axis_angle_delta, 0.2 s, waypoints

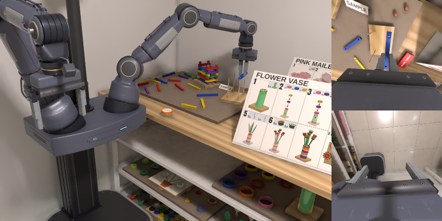R 428 -318 1089, 0 0 -100, 0 -100 0, 110. L 340 685 982, 0 0 -100, 96 27 0, 11. Base. Camera 1147 -650 1426, -65 65 -39, 70 71 0

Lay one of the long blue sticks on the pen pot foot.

right position: 0.0 0.0 0.0; rotation: 0.58 -0.82 0.03 0.1
left position: 0.0 0.0 -3.7; rotation: 0.08 -0.74 0.66 0.7; gripper: 0.9
base: 0.0 0.0 0.0
